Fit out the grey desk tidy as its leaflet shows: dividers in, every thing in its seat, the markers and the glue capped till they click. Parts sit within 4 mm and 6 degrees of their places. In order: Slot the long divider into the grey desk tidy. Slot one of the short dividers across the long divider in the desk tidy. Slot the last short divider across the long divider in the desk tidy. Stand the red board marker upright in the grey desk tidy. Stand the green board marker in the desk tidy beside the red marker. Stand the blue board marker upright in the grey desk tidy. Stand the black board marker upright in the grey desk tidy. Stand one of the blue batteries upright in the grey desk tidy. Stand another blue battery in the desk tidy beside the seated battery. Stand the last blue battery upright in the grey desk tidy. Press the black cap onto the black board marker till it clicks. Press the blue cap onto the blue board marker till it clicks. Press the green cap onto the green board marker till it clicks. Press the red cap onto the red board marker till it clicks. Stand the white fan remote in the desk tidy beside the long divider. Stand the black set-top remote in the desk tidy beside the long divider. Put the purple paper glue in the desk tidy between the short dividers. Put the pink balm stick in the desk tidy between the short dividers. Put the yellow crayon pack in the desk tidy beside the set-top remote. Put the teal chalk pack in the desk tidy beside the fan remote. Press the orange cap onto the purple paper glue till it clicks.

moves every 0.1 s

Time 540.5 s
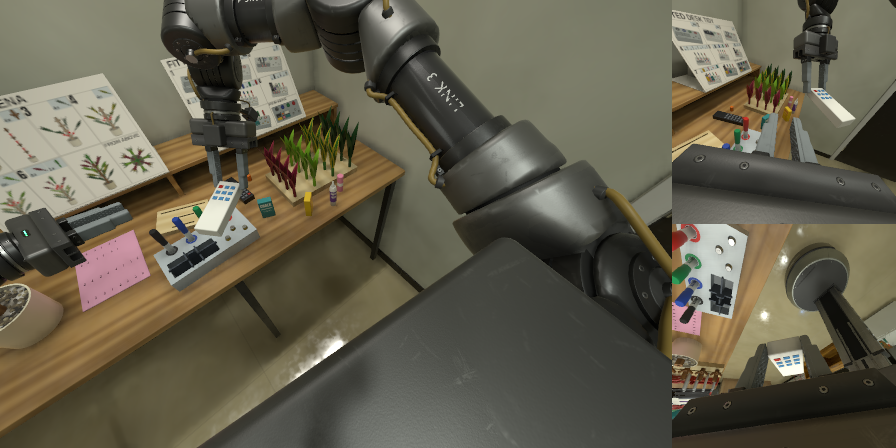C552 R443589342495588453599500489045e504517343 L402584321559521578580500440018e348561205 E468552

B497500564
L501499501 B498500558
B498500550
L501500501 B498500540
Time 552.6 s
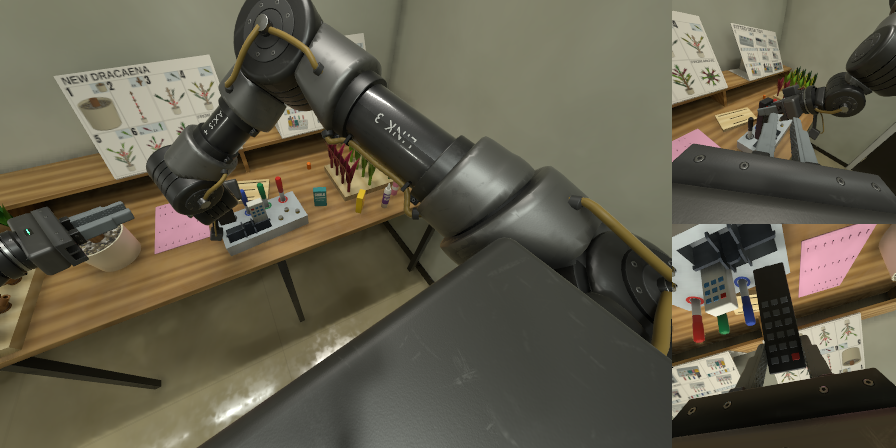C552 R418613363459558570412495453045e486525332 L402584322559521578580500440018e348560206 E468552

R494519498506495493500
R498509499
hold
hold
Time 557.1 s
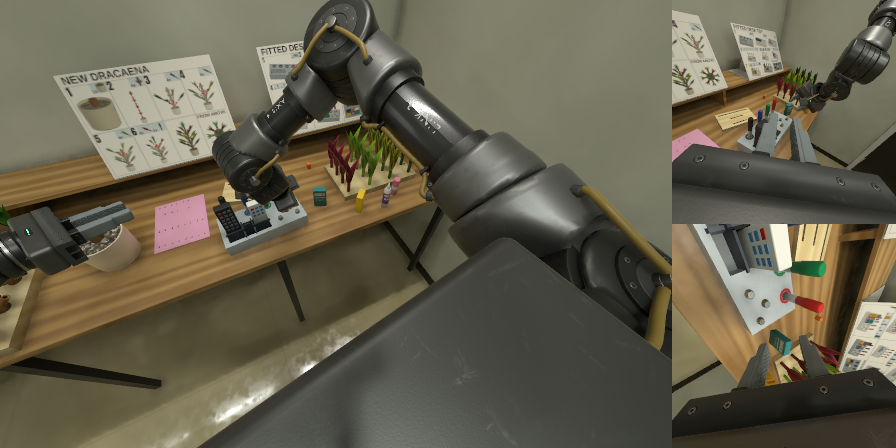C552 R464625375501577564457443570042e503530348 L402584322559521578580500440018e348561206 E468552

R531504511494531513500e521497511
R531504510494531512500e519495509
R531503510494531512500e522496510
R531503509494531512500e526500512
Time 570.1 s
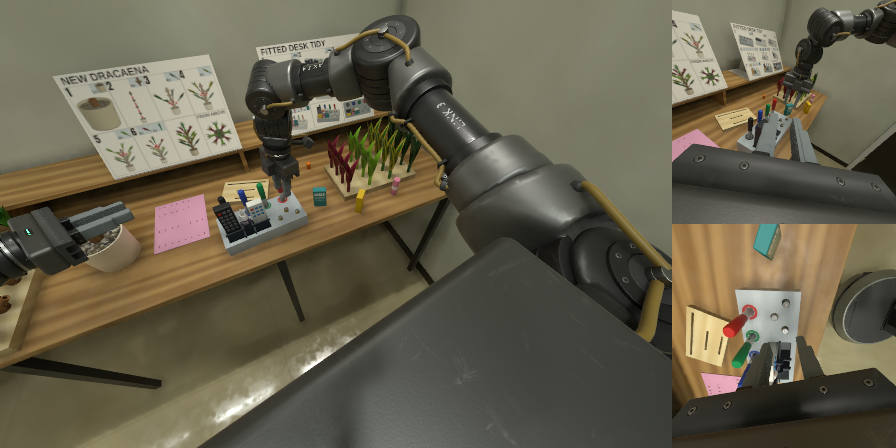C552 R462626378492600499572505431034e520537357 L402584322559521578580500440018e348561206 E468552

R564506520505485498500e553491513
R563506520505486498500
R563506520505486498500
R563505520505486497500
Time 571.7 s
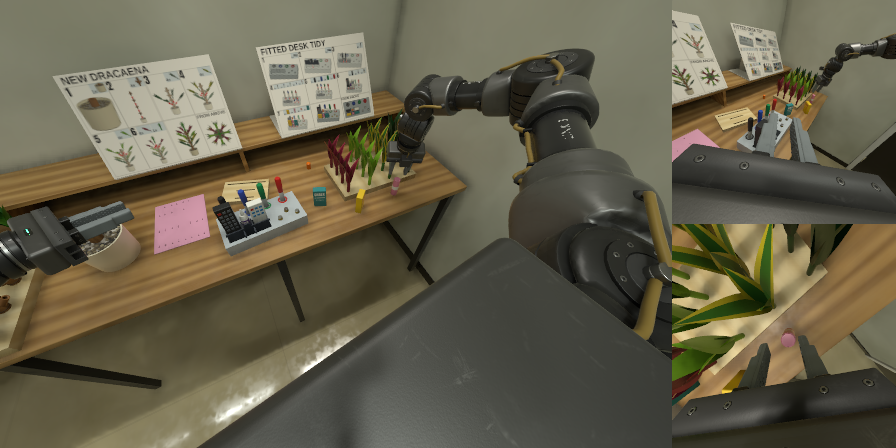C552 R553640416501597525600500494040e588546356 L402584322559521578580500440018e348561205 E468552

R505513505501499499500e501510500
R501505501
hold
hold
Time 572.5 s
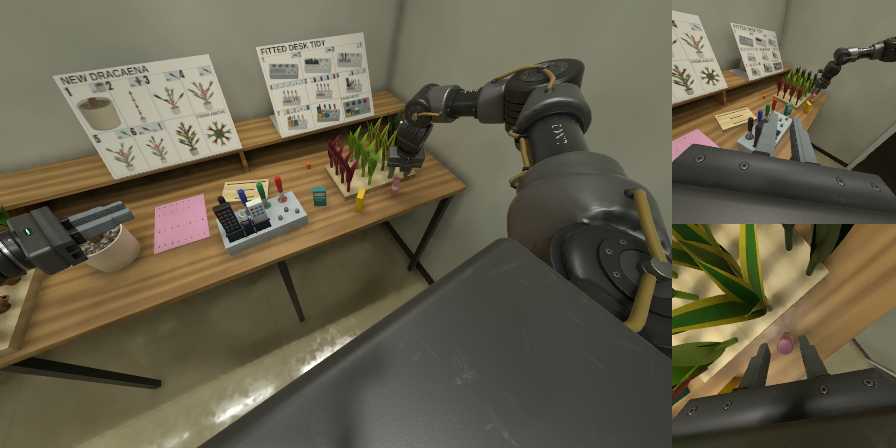C552 R554644416502597526600500495040e588549356 L402584322559521578580500440018e348560205 E468552

R500513499
R500510499500500500495
R500506499
hold
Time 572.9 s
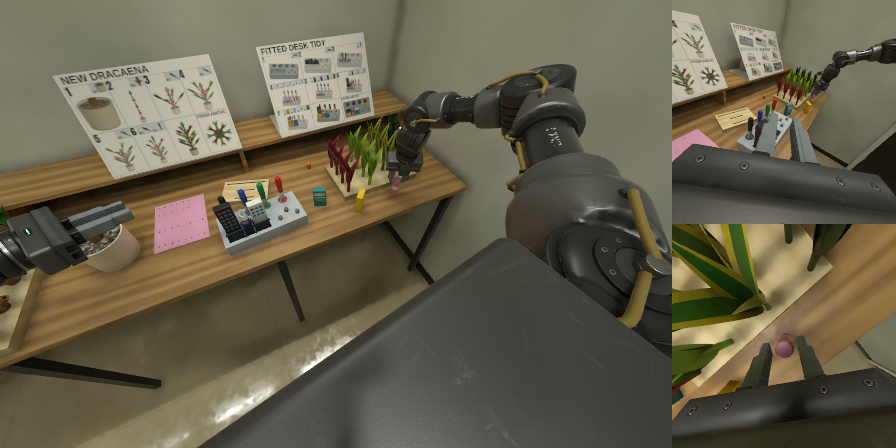C552 R554649416502597526600500495035e587552357 L402584322559521578580500440018e348560205 E468552

R500500499500500500495
hold
R500499500500500500495
hold
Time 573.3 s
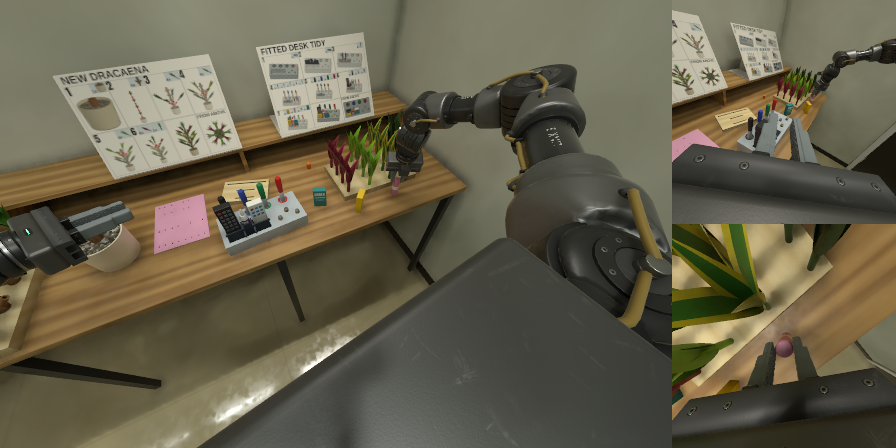C552 R554648416502597526600500495025e587552357 L402584322559521578580500440018e348560205 E468552

R500500500500500500495
hold
hold
R500497500
R500491500500500500495
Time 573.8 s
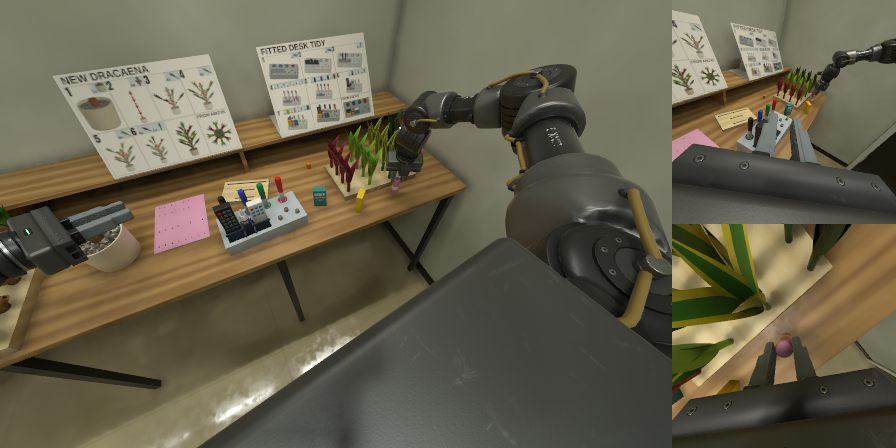C552 R554648416502597526600500495024e587551357 L402584322559521578580500440018e348560205 E468552

R496480498
R488468493500498501500
R475461486500496501500
R461460479500493501500
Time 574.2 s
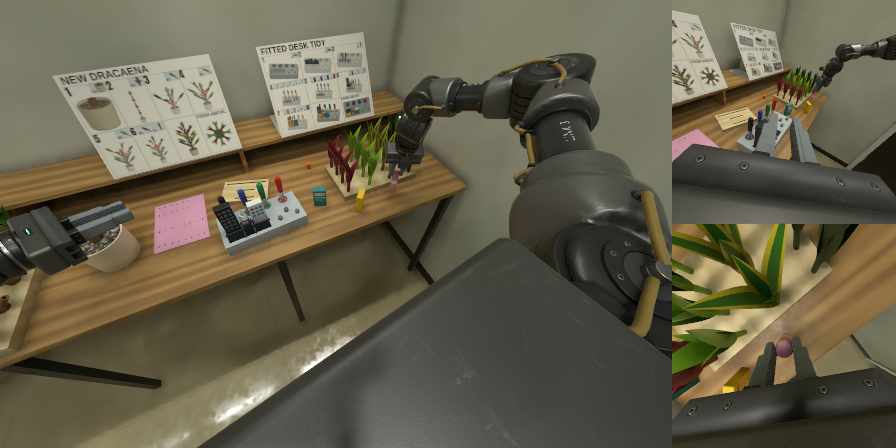C552 R549637413500597526600501497023e589546356 L402584322559521578580500440018e348560205 E468552

R450467475499492500500
R443473474499491500500e475482508
R441480474499491500500e470484509
R440484473499491501500e467487509
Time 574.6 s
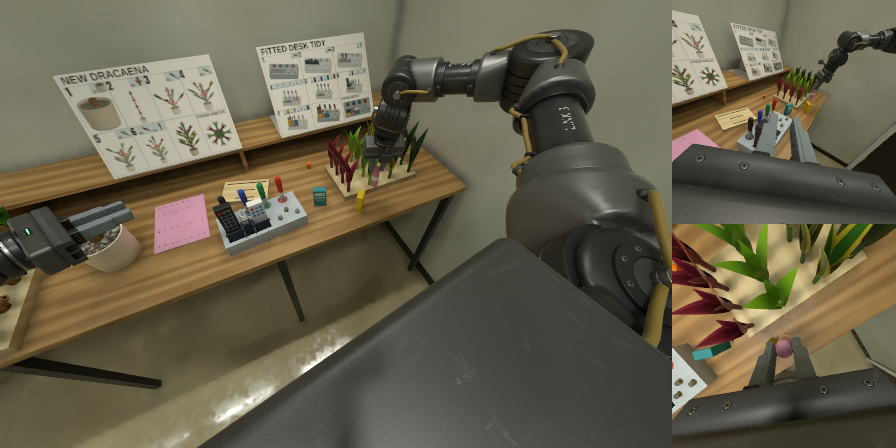C552 R531627404497597526600501507023e581539358 L402584322559521578580500440018e348560205 E468552

R440489472499492501500e462490509
R439492472499492501500
R438495472499492501500
R439497472498492500500
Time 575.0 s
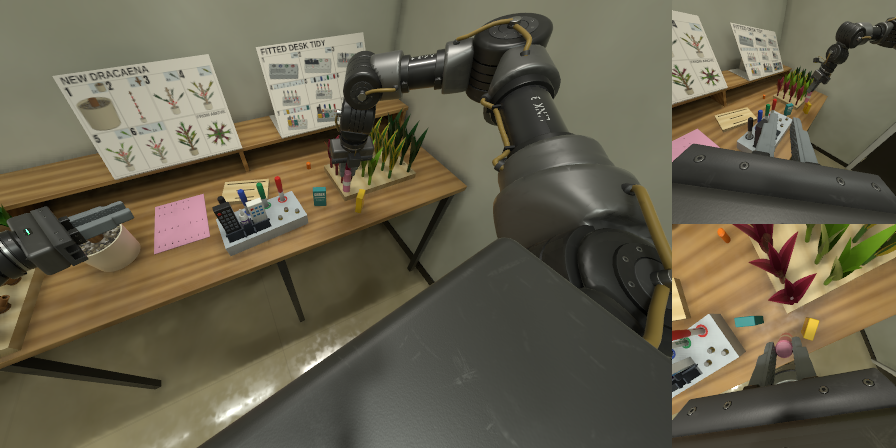C552 R504622392493597524598502520023e564536362 L402584322559521578580500440018e348560205 E468552

R440499472499491500500
R439499471499491500500e446495500
R441499471499492500500
R440499471499492500500
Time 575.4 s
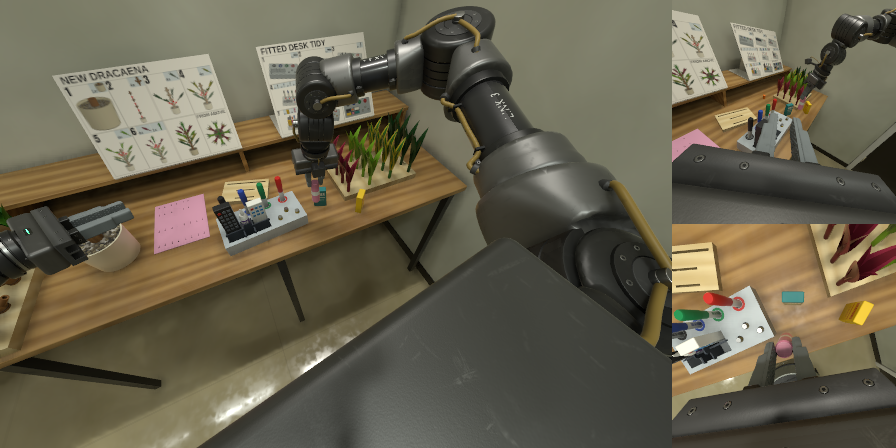C552 R479622380491597521595502532023e543534362 L402584322559521578580500440018e348560205 E468552

R440499471500493500500
R439499470500492500500
R440499471501492500500
R440500473501493500500
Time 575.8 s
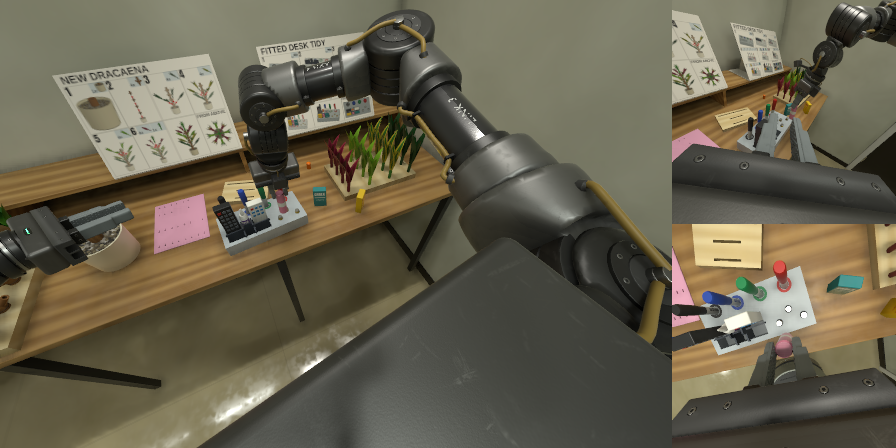C552 R458621369489597520591502540023e520535357 L402584322559521578580500440018e348560205 E468552

R442505476502493500500
R446512481502494500500e447507474
R457517489502496500500e458510477
R472519497502497501500
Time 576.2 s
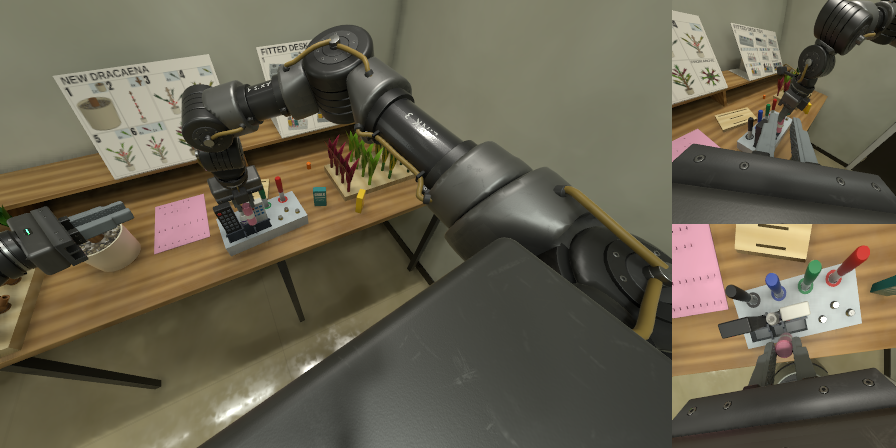C552 R434626360488597521587500549023e500538347 L402584322559521578580500440018e348560206 E468552

R487516501
R497509502
hold
R501500500
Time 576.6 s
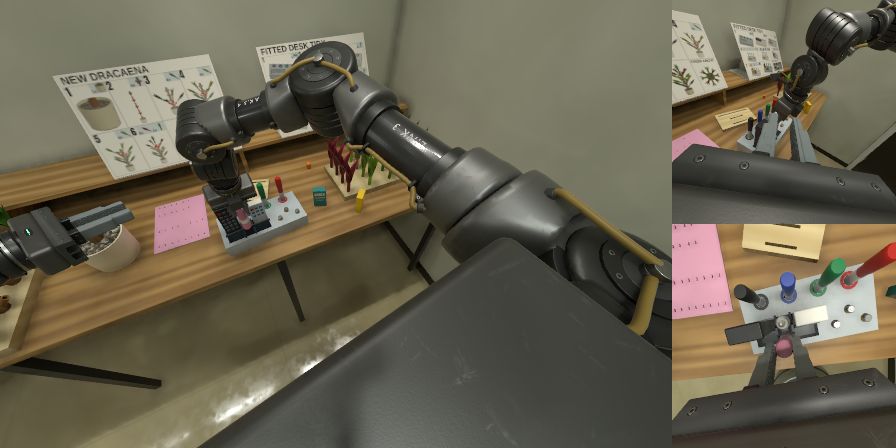C552 R430630360487597522587500550023e496542345 L402584322559521578580500440018e348561205 E468552

hold
hold
R500501501
R500503501
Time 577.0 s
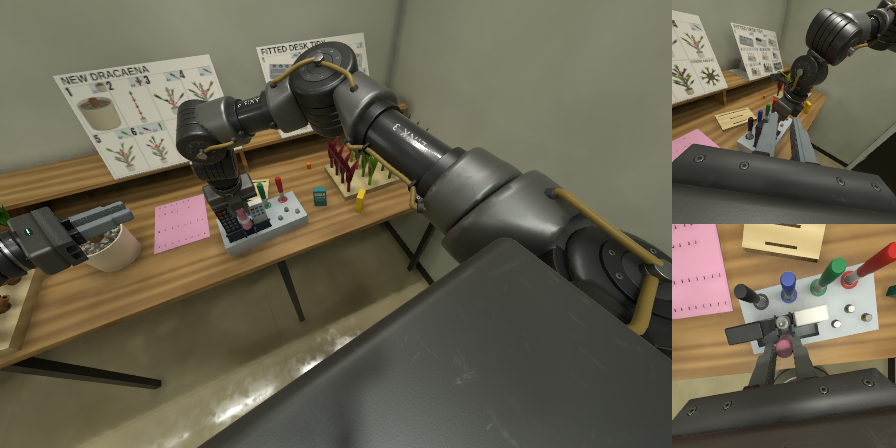C552 R430630360487597522587500550023e496542345 L402584322559521578580500440018e348561205 E468552

R500508501
R500512501
R500515501
R499515501501500500500
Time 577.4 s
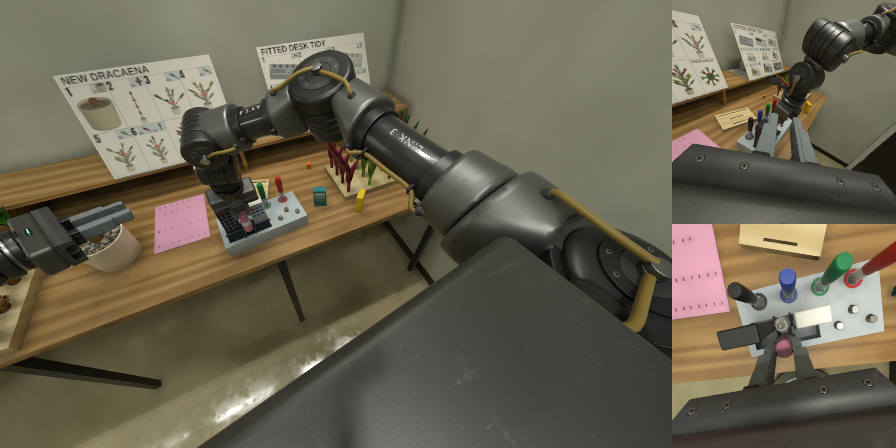C552 R430634361487597522587500550023e496545345 L402584322559521578580500440018e348561205 E468552

R500517500
R500517500
R500518500
R500517500
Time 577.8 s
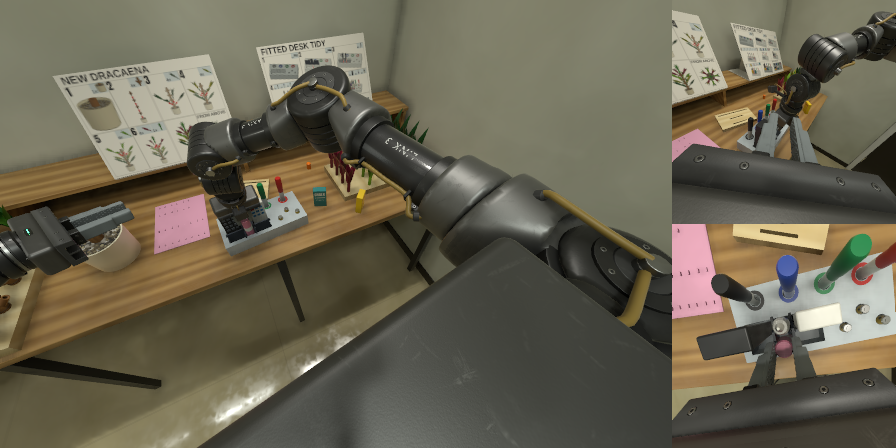C552 R430641361487597523587500550023e495550345 L402584322559521578580500440018e348561206 E468552

R501515500
R501512500
R500507500
R500502500
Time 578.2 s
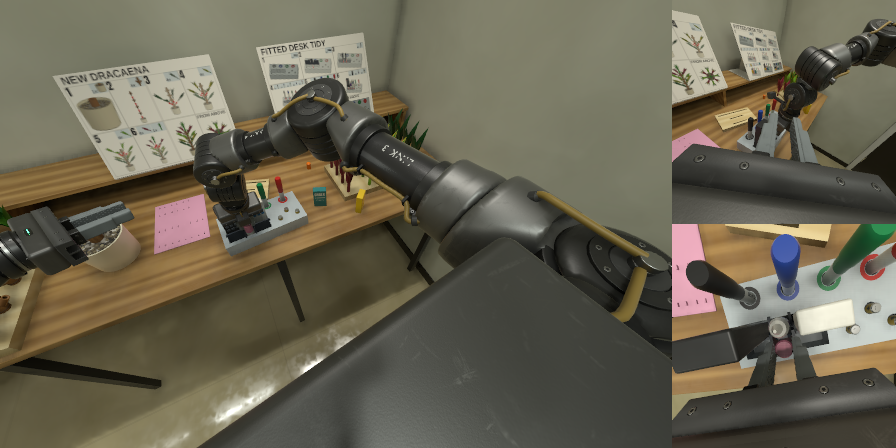C552 R430646361487596523587500550023e494553344 L402584322559521578580500440018e348561205 E468552

hold
hold
R500501500499500500510
hold
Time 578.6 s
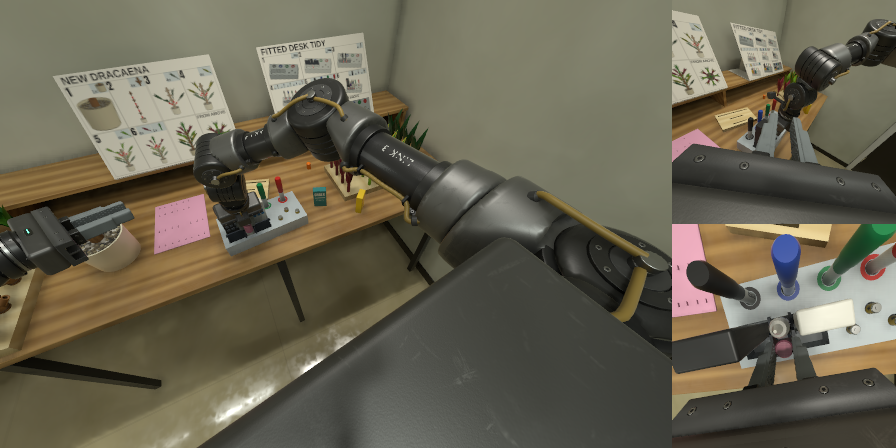C552 R430646361487597523587500550029e494553344 L402584322559521578580500440018e348561206 E468552

hold
hold
R501495500
R501488500
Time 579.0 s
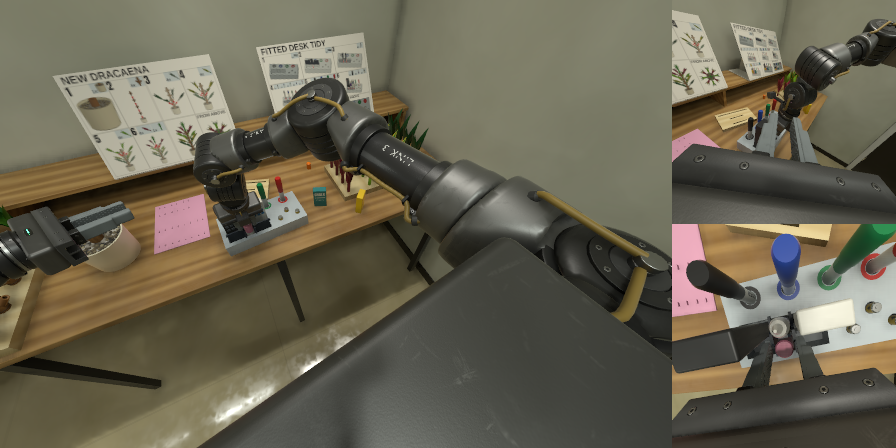C552 R430646361487597522587500550033e494553344 L402584322559521578580500440018e348561205 E468552

R505477499500499500500
R511468497500498500500
R523466500499495500503
R537473507498492500500
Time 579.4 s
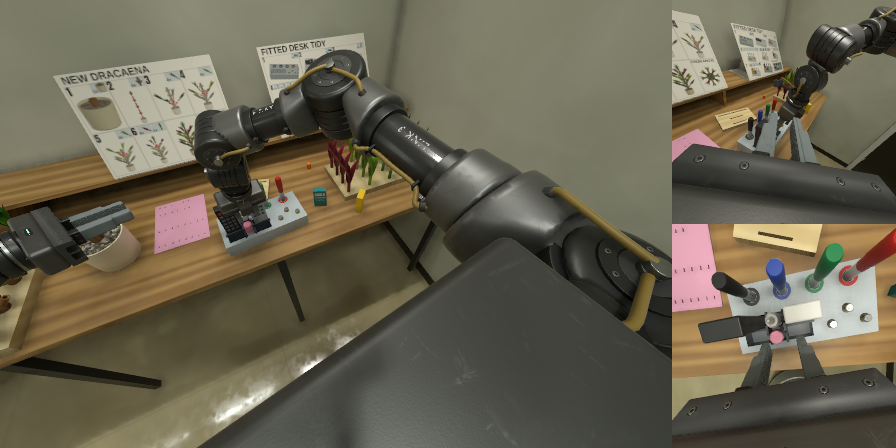C552 R435635361486597522585500553036e501545348 L402584322559521578580500440018e348561206 E468552

R548482515498489500505
R555491520499487501500
R558496522499486501505e566491523
R559499523499486501500e566492518
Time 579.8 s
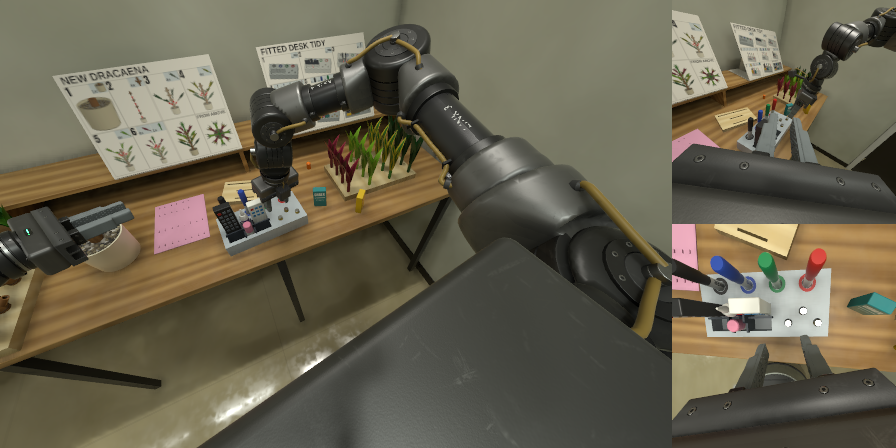C552 R458630369481597517573502568046e524540359 L402584322559521578580500440018e348561205 E468552

R557499523499486501504
R557500524500487500500
R557500524500487500505
R558501523500487500500
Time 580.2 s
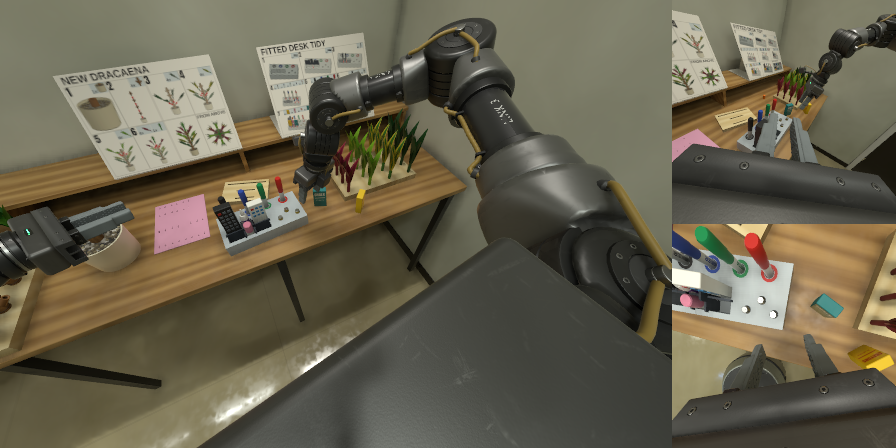C552 R481630379478597513559503581055e549538363 L402584322559521578580500440018e348561205 E468552

R558500523501486500505
R559500523501486500500e555497493
R558502523501487500500
R556505523501487499500
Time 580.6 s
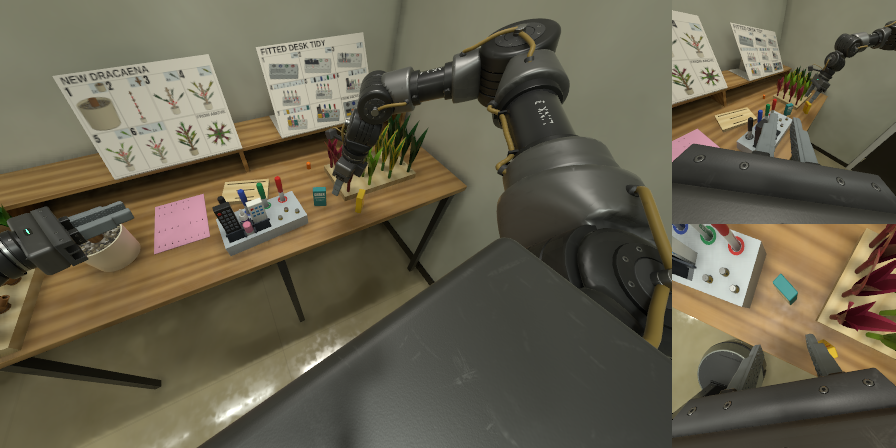C552 R504630388475596510543502590060e572538361 L402584322559521578580500440018e348560205 E468552

R550511523501488499500
R541520521501490499500
R528526515501494499503
R514525509501497499500
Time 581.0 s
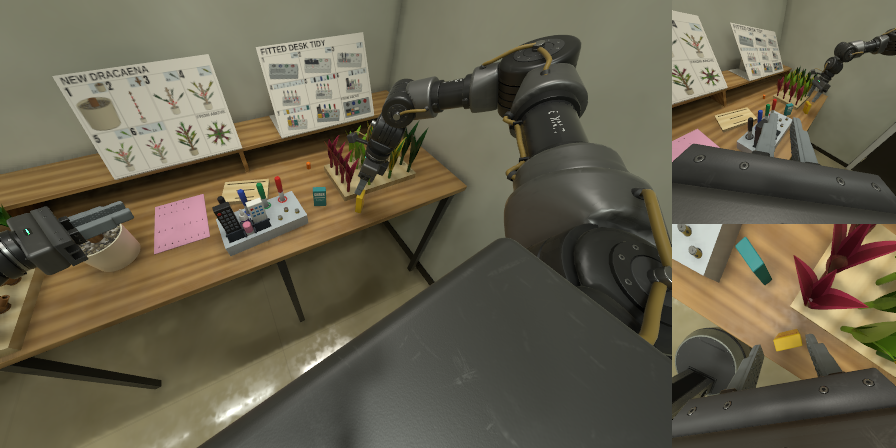C552 R519638395475597508532500595060e581542358 L402584322559521578580500440018e347560205 E468552

R505518504501498500500
hold
R500502500500500500500
hold
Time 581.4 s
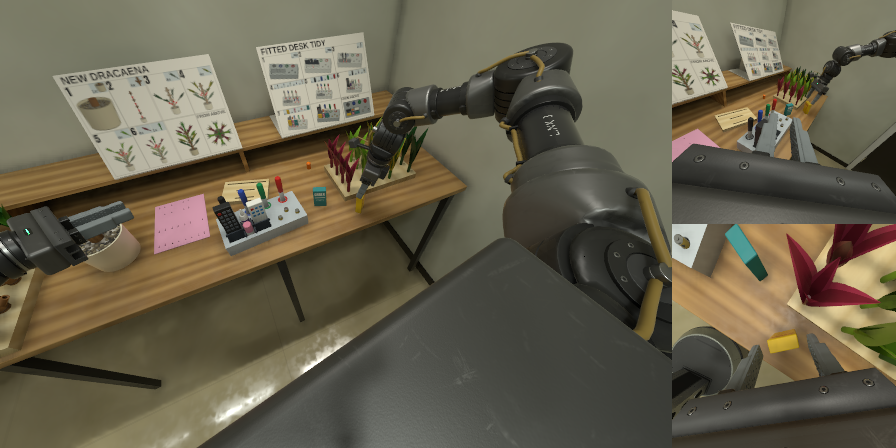C552 R520642396475597508531500595063e581545359 L402584322559521578580500440018e348560205 E468552

hold
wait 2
R500505499
R500511498500499500500
R500515498
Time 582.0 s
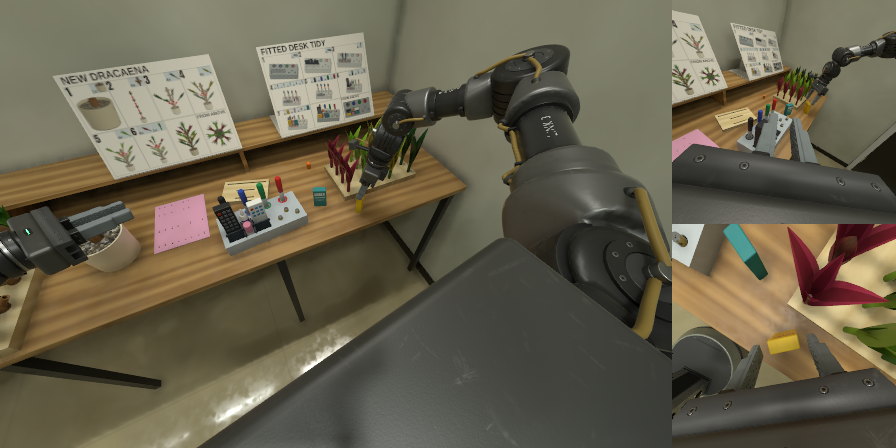C552 R520644396475597508530500595063e581546359 L402584322559521578580500440018e348560206 E468552

R499513499500499500497e500512501
R499507500
hold
R501500500500500500497
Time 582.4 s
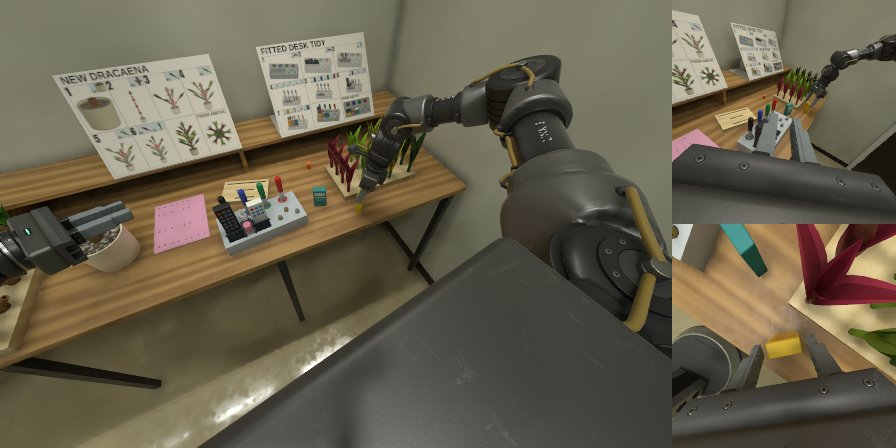C552 R519647396475597508530500596060e581549359 L402584322559521578580500440018e348560205 E468552

hold
R500500500500500500497
hold
R500500499500500500497
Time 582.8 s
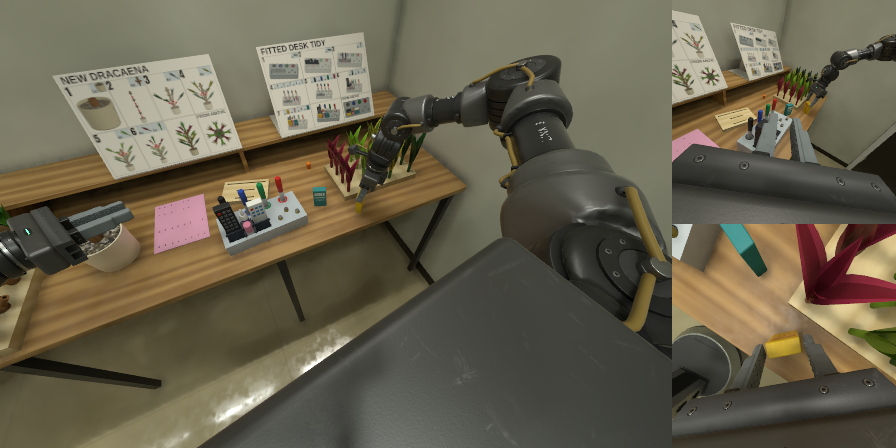C552 R520647396475597508530500596053e581549359 L402584322559521578580500440018e348560205 E468552

R500500499
R500500500500500500497
hold
R500500500500500500497
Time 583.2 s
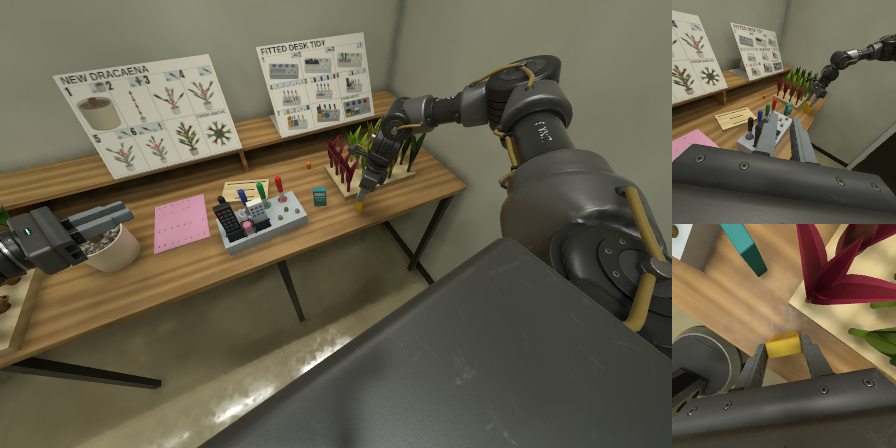C552 R520647396475597508530500596047e581549359 L402584322559521578580500440018e348560205 E468552

hold
R500500500500500500497
R500499500
R500494500
R499486499
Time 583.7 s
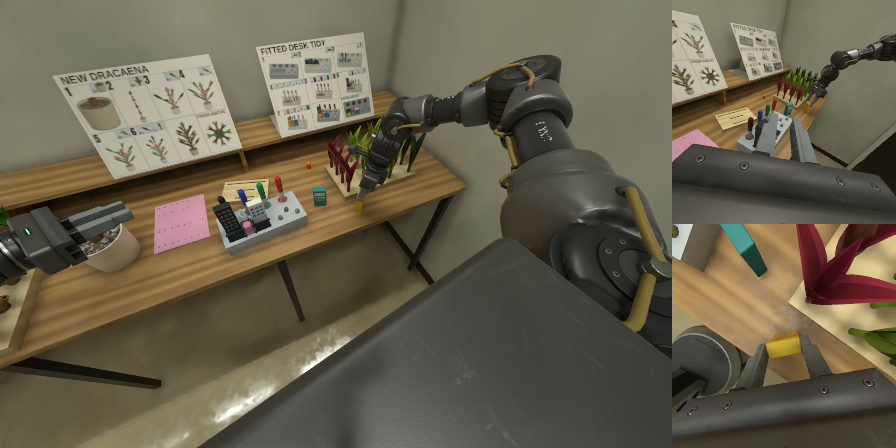C552 R520647396475597508530500596045e581549359 L402584322559521578580500440018e348560205 E468552

R492473495500502500500
R481464490499504500500
R465464483499507500500
R452472478498510500500
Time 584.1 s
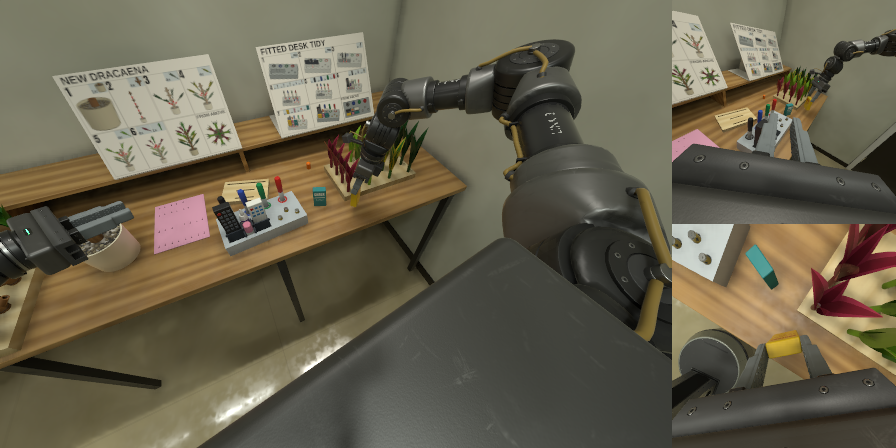C552 R512635392476597508535501594045e579543359 L402584322559521578580500440018e347560206 E468552

R443480474498512500500
R439485473498512500500e450490509
R438487473498513500500e445489507
R439487473499513500500
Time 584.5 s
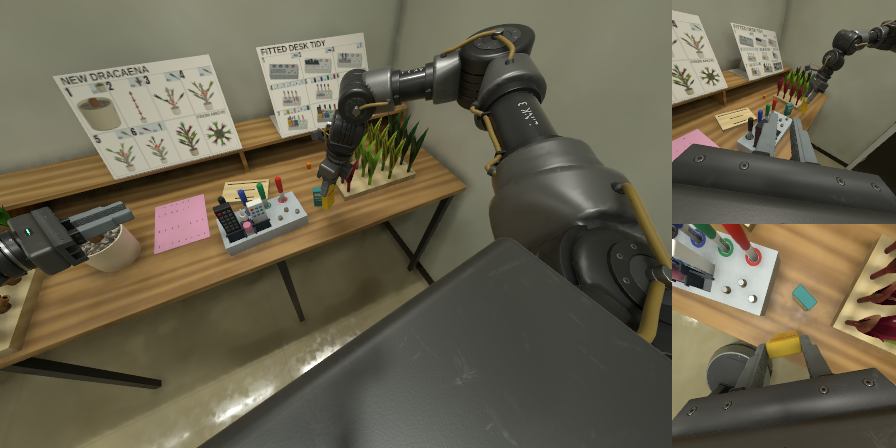C552 R492629382477597510548503588045e561539362 L402584322559521578580500440018e348560205 E468552

R439488472499513500500
R438488471499513500500
R438488472499513500500
R439487472499513499500
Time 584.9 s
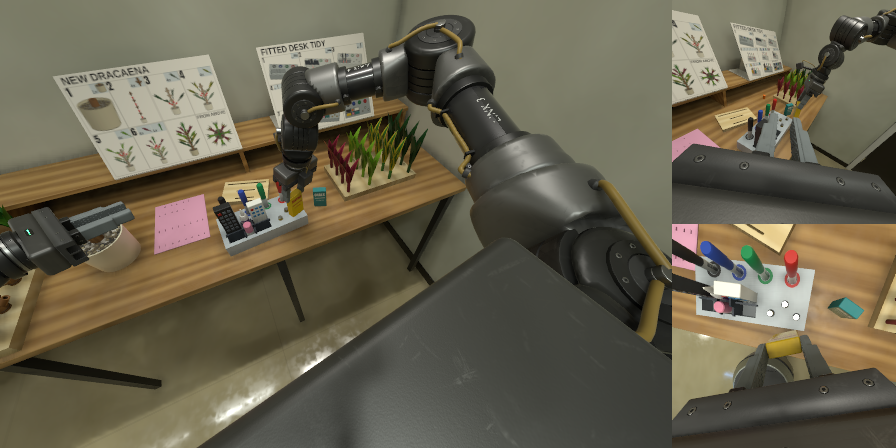C552 R465623370480597513565504576045e537537361 L402584322559521578580500440018e348561205 E468552

R439488471500514499500e432492481
R439489471500514499500e433493476
R439492474501514500500e433498471
R439497477502514500500e433501465
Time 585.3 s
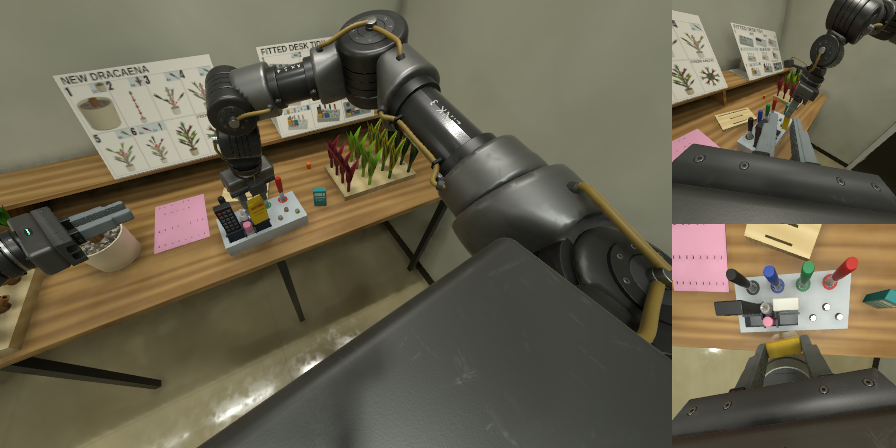C552 R440619359484597516578503562045e509535352 L402584322559521578580500440018e348560206 E468552

R448509484503512500500e442510466
R458519491503509500500
R474525499503506500500
R488524503503503500500
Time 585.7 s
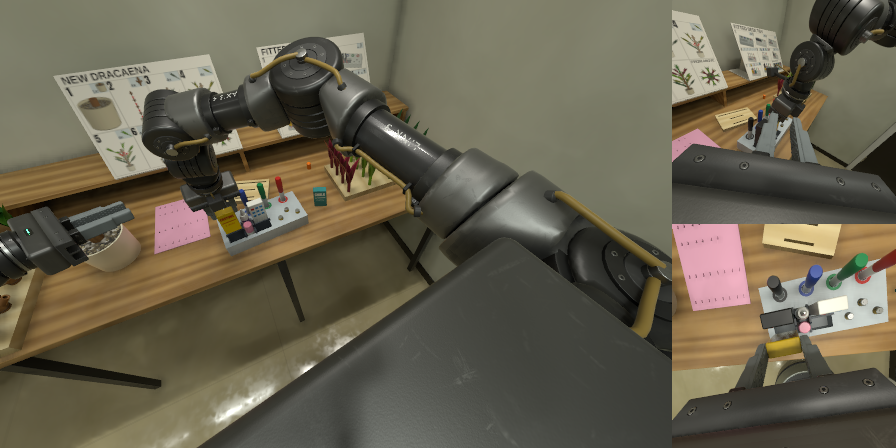C552 R423624354487597521586501551045e490540340 L402584322559521578580500440018e348561206 E468552

R497516504
hold
hold
hold
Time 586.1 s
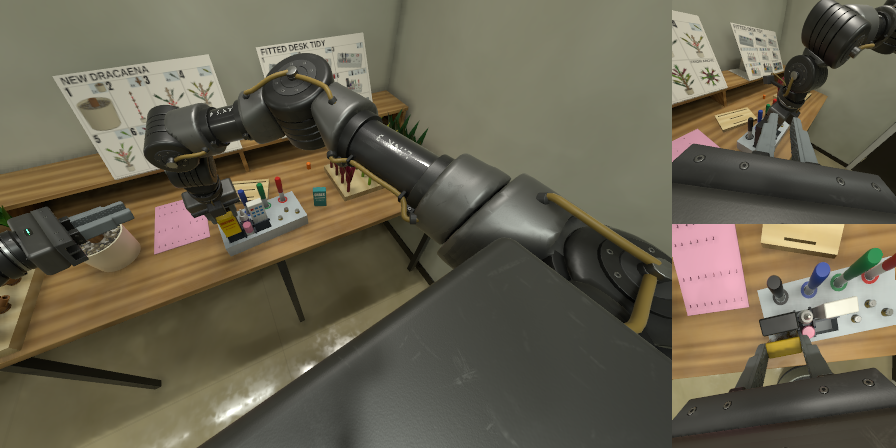C552 R421629355487596523587500550045e488543338 L402584322559521578580500440018e348561206 E468552

hold
R500501501
R500503502499500500500
R500507501
R500510500
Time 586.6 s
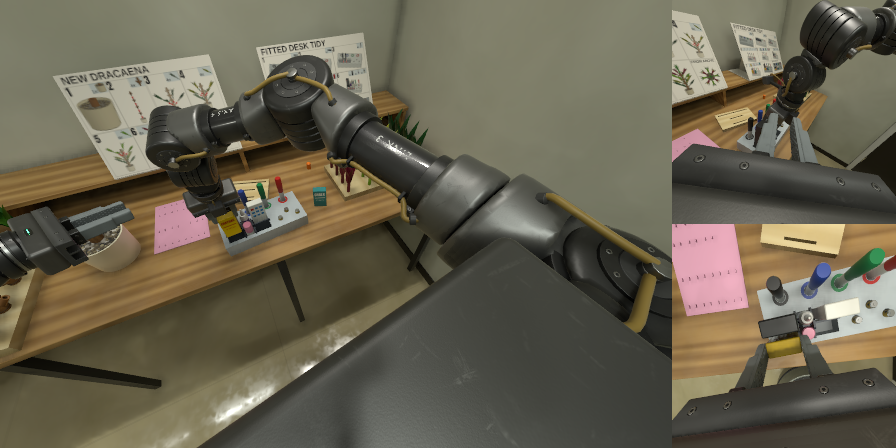C552 R421630355487597522587500550045e488544338 L402584322559521578580500440018e348561205 E468552

R500513500
R500514500
R500514500
R501514500
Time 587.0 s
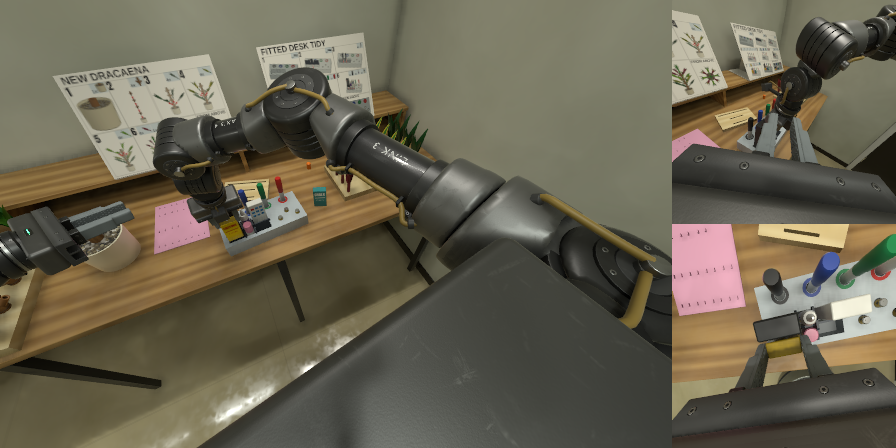C552 R421636355487597522587500550045e487548338 L402584322559521578580500440018e348561205 E468552

R501515500
R500515500
R500512500
R500510500
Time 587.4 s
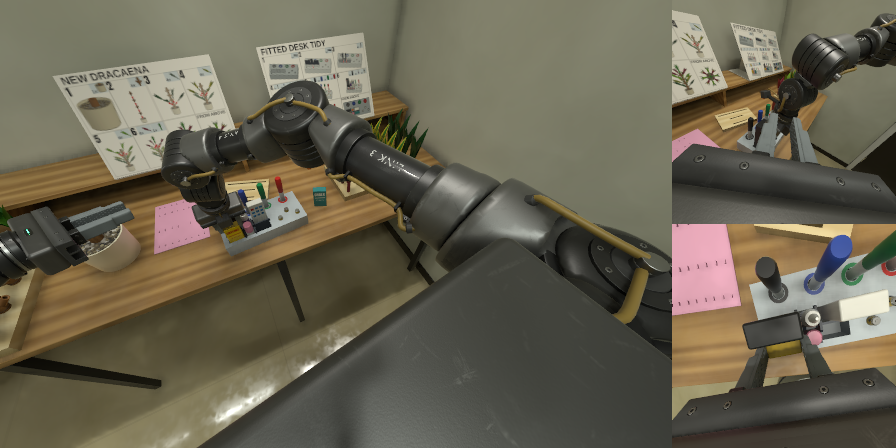C552 R421642355487597522587500550045e487552338 L402584322559521578580500440018e348561205 E468552

R500506500
R500502500
hold
hold
R500499500500500500506
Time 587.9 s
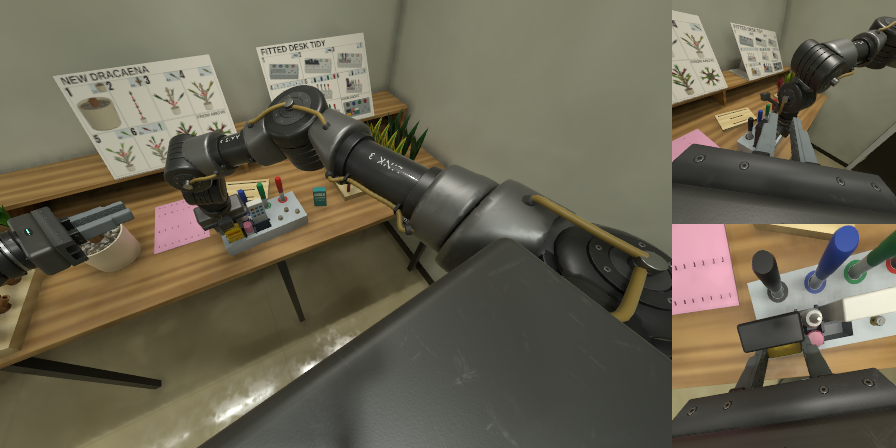C552 R421643355487597522587500550045e486553337 L402584322559521578580500440018e348561205 E468552

hold
hold
hold
R500498500
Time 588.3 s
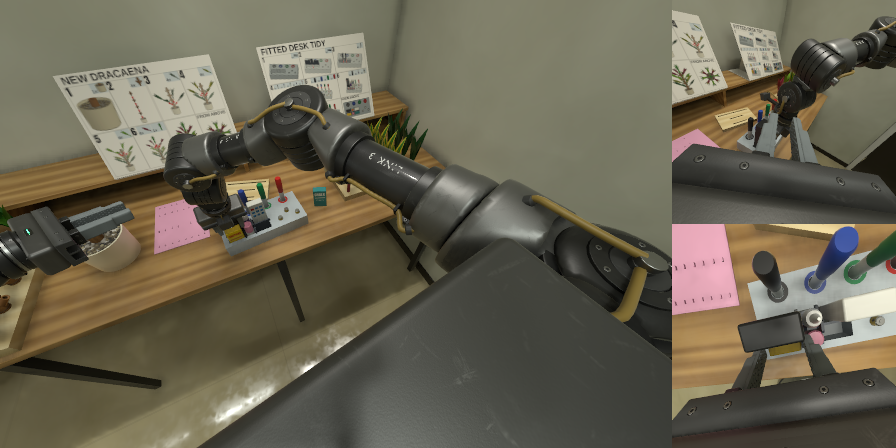C552 R421643355487597522587500550051e486553337 L402584322559521578580500440018e348561205 E468552

R500493500
R503482499
R508468499500501500500
R517462503499502500500
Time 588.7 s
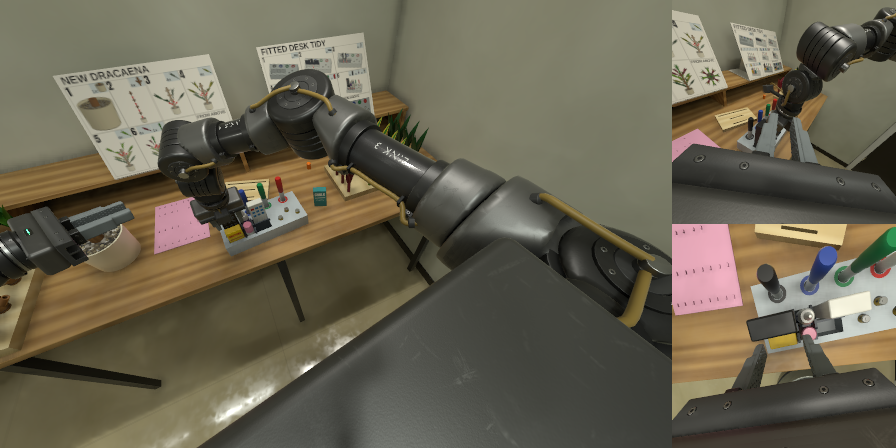C552 R423634355487597522587500549051e488548339 L402584322559521578580500440018e348561205 E468552

R528464510499504500500
R539474520498506501503
R546484529499508501500e543485527
R550493536499509500505e544490525
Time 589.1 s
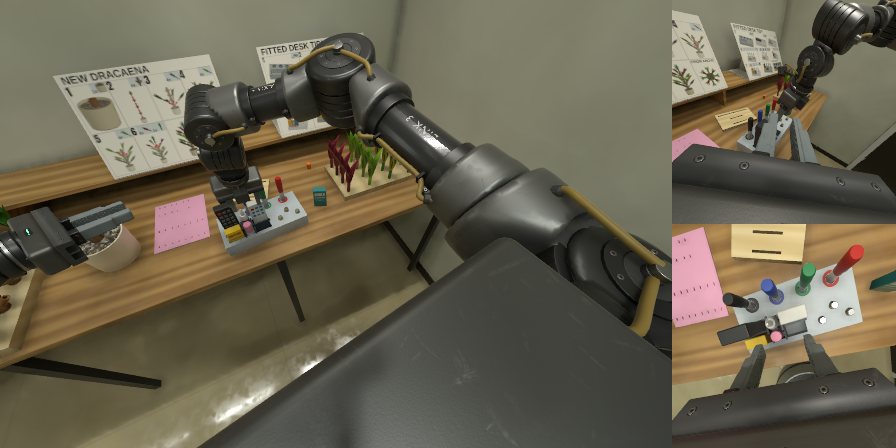C552 R438625364488597522591502541057e502540349 L402584322559521578580500440018e348560205 E468552

R550497538499510500500
R549500539500510500500
R549501541500511500500
R549503540500511500504
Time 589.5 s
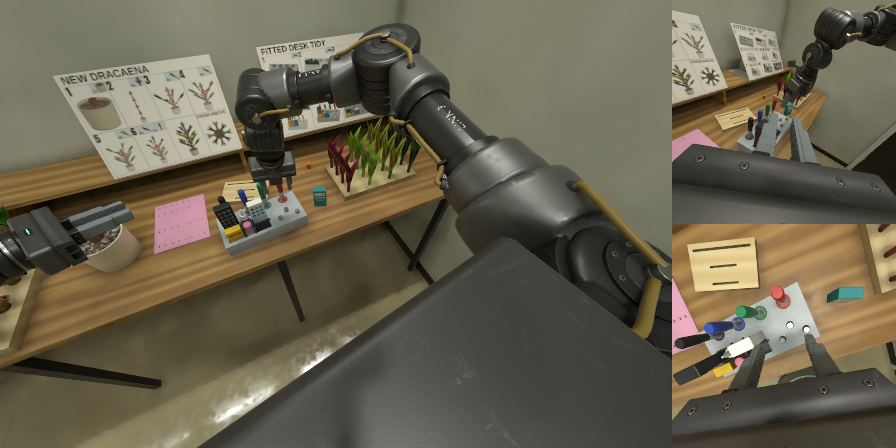C552 R458624380491597523596502528061e519539357 L402584322559521578580500440018e348560205 E468552

R549505540501511500500
R548508539501511499500
R546512538501511499500
R540520533501509499500
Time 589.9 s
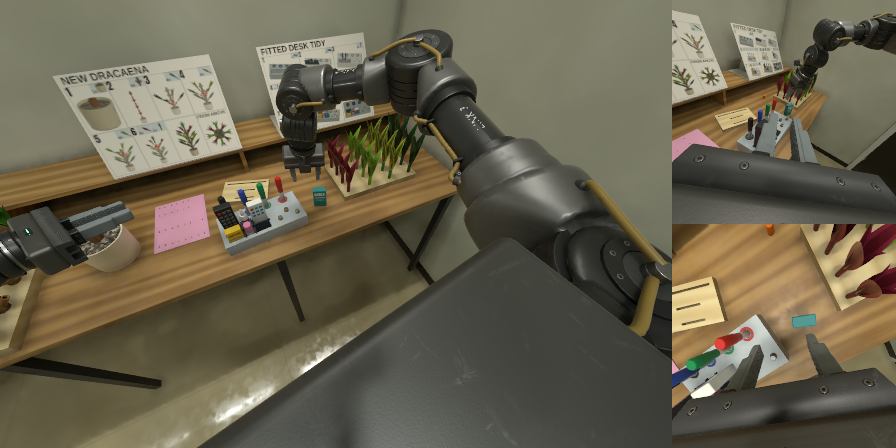C552 R477628396495597525599501513061e534542361 L402584322559521578580500440018e348560206 E468552

R530530524501507499500
R519534514500504499500e504519502
R510530507500502499500e497514500
R503519503e498509500
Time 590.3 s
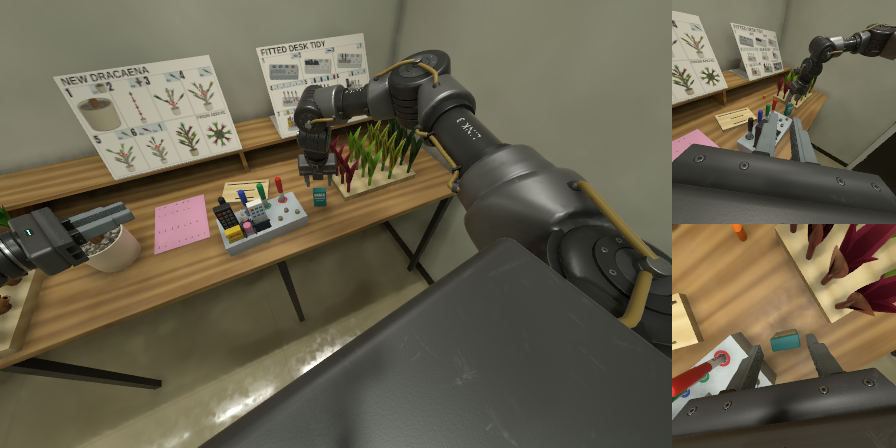C552 R484640401498597525600500508061e537549362 L402584322559521578580500440018e348561205 E468552

hold
hold
hold
hold
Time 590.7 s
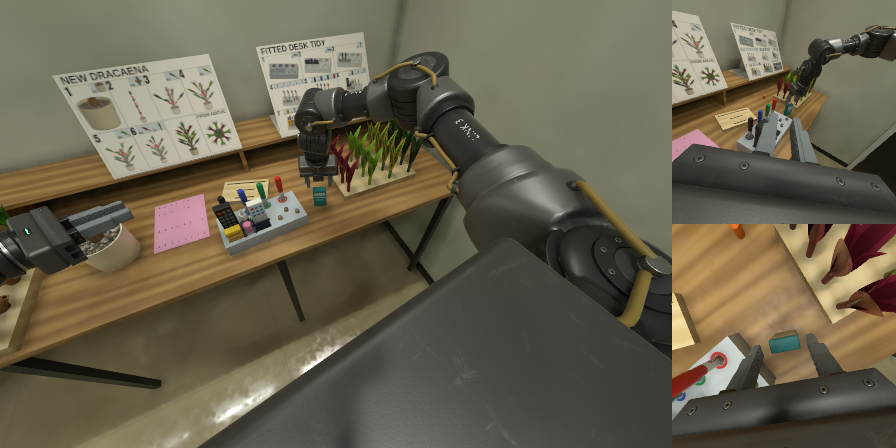C552 R484642401498597526600500508061e537549362 L402583322559521578580500440018e348560205 E468552

R500506499500501500500
R499512499
R499515499
R500512499501501500497
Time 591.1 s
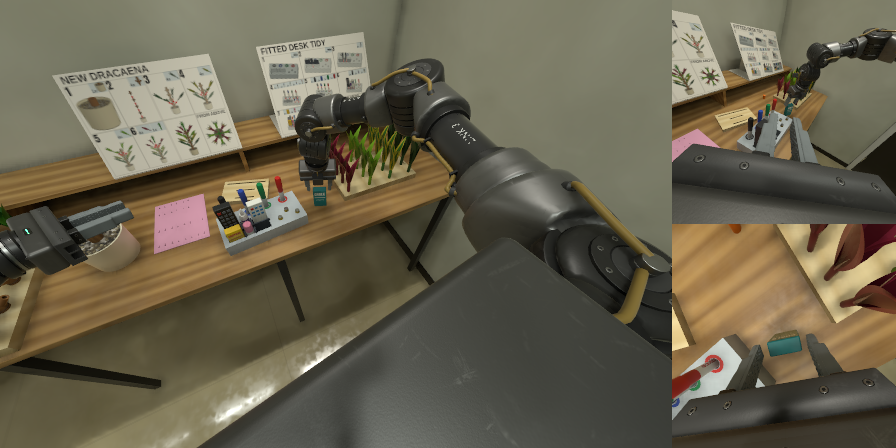C552 R484646401498597526600500507061e536552362 L402584322559521578580500440018e348560205 E468552

R500508499
R500503499500500500497
hold
R500499500500500500497
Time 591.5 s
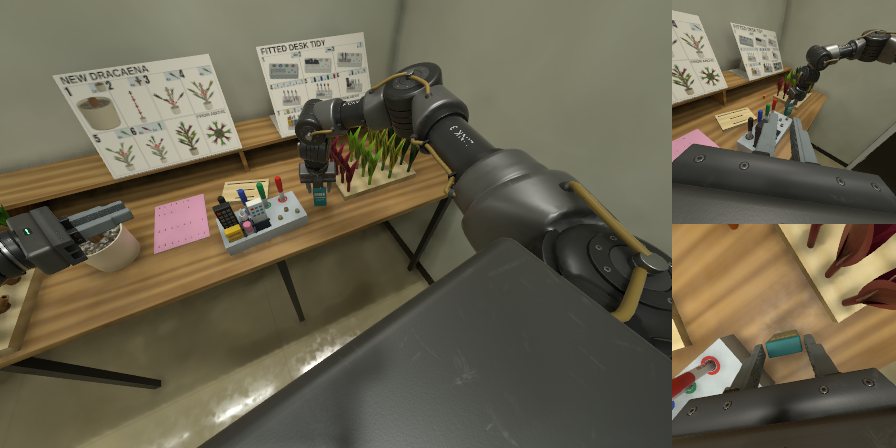C552 R484647401498597526600500507052e535553362 L402584322559521578580500440018e348560205 E468552

hold
R500499500500500500497
hold
R500500500500500500497
